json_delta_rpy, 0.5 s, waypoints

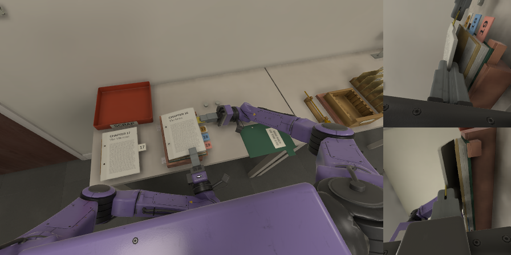R 486 -142 75, -2 100 9, 0 9 -100, 2. L 349 -70 75, 100 3 0, 1 -12 -99, 4. Base. Head -12 60. Camera 115 -14 684, 48 -10 -87, -21 -98 0

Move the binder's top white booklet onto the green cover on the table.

{"right": {"position": {"x": 0.2, "y": -1.0, "z": -4.4}, "rotation": {"roll": -2.9, "pitch": 0.0, "yaw": -0.1}, "grip": 0.00}, "left": {"position": {"x": 0.3, "y": -0.2, "z": -1.7}, "rotation": {"roll": 10.0, "pitch": 0.3, "yaw": -0.1}, "grip": 0.00}}
